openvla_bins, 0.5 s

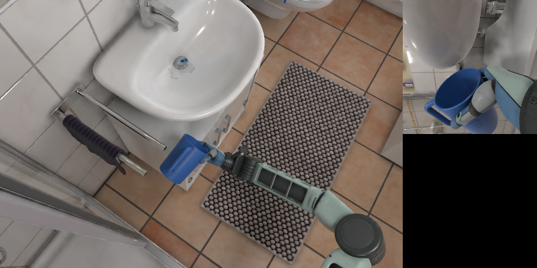R -27 59 1079, -77 4 -64, -55 -57 62, 81, tips 12 -12 102, 18 94 101, 4 93 104, -10 90 102, -23 89 84. Camera 1746, 2 -36 -93

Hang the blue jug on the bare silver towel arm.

128 128 128 128 128 128 248 129 128 128 128 128 128 127 127 128 128 128 128 128 128 128
